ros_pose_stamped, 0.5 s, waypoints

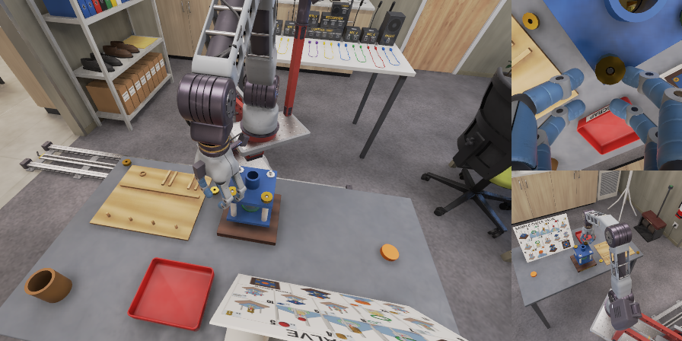R 727 -315 972, 0 0 -100, 92 40 0, 36, tips 19 -20 146, 18 32 148, -18 21 147, -18 -21 146. Base. Camera 1062 -398 1422, -60 31 -73, 43 90 4
pose: {position: {x: 0.7274, y: -0.3155, z: 0.9715}, orientation: {x: -0.550, y: -0.835, z: -0.002, w: 0.001}}
gripper: {position: 0.0357}
thumb: {thumb_x: 0.0186, thumb_y: -0.0198, thumb_z: 0.1463}
index: {index_x: 0.0184, index_y: 0.0318, index_z: 0.1484}
middle: {middle_x: -0.0184, middle_y: 0.0212, middle_z: 0.1466}
ring: {ring_x: -0.0184, ring_y: -0.0208, ring_z: 0.1463}
base: {forward: 0.0000, left: 0.0000, turn_left: 0.000}

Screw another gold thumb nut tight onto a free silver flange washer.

pose: {position: {x: 0.7474, y: -0.2930, z: 0.9714}, orientation: {x: -0.550, y: -0.835, z: 0.000, w: 0.001}}
gripper: {position: 0.0249}
thumb: {thumb_x: 0.0185, thumb_y: -0.0201, thumb_z: 0.1468}
index: {index_x: 0.0184, index_y: 0.0204, index_z: 0.1468}
middle: {middle_x: -0.0184, middle_y: 0.0213, middle_z: 0.1464}
ring: {ring_x: -0.0184, ring_y: -0.0211, ring_z: 0.1463}
base: {forward: -0.0002, left: -0.0003, turn_left: -0.002}
